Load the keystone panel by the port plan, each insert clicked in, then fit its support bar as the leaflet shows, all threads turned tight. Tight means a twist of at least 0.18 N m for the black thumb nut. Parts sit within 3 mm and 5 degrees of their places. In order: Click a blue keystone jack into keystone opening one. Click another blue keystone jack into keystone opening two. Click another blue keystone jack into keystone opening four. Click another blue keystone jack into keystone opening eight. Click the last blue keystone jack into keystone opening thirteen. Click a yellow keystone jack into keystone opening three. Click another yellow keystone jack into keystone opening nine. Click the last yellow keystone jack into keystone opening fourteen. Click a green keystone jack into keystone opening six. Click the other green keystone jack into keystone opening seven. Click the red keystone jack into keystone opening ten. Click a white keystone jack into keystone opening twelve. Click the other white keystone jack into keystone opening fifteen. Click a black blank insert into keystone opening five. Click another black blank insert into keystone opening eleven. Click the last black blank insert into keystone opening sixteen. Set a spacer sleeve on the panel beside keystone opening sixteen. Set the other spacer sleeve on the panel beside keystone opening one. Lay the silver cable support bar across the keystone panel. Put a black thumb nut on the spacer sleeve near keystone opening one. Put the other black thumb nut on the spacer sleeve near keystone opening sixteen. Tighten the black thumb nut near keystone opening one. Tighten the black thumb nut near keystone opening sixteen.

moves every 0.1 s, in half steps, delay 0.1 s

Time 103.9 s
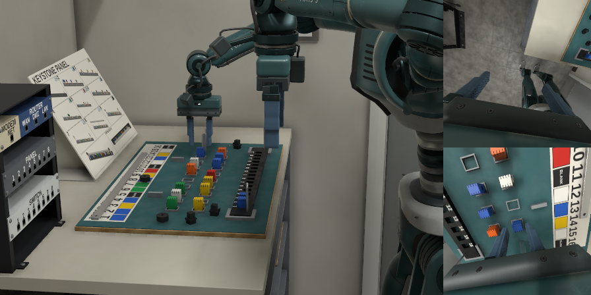C517 R482644706500600500401500514035e550558704 L517583520500600500514500599110e560528458

R498526501
R500516500
R500504500
hold
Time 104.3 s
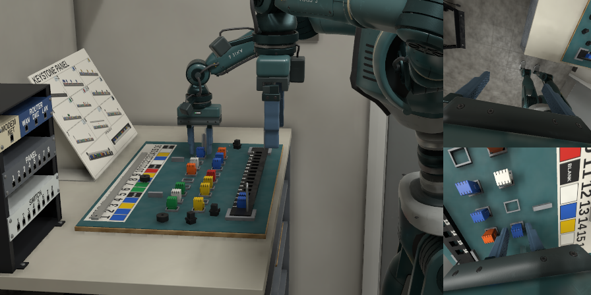C517 R482648706500600500401501514035e549560703 L517583520500600500514500599110e560528458

hold
R500500500500500500465
hold
hold
hold
